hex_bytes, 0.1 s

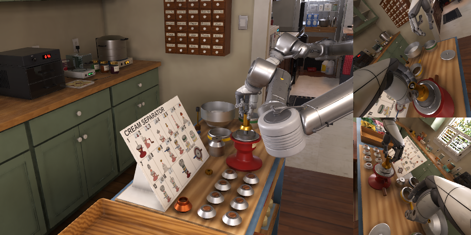R 386 412 1413, 0 100 0, -97 0 -26, 30, tips 15 28 134, 26 74 135, 7 74 136, -11 43 71. L 266 448 1189, -1 100 2, 26 3 -97, 16, tips 16 -34 133, 26 -67 135, 7 -66 135, -11 -46 60. Base. Camera 679, -1 35 93, 100 2 0

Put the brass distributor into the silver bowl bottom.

800800800800800800B5D800800800800800800800800800800800800802802808800800800FC8800800800800800800800800800800800800800800800
